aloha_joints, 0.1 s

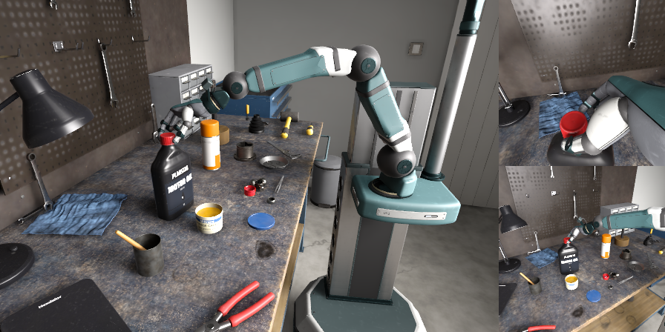R joints 77 22 83 18 61, 251 -681 1097, 63 -38 -68, -52 -85 0, 33, tips 14 13 125, 15 76 126, 7 44 66. Torso joints 497. Camera 1080 -352 1400, -90 -11 -42, -12 99 0
[1.350, 0.378, 1.452, 0.315, 1.065, 0.34, 0.014, 0.013, 0.125, 0.015, 0.076, 0.126, 0.007, 0.044, 0.066, 0.497]

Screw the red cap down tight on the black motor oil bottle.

[1.350, 0.373, 1.427, 0.343, 1.066, 0.33, 0.016, 0.014, 0.125, 0.015, 0.077, 0.126, 0.007, 0.044, 0.066, 0.497]
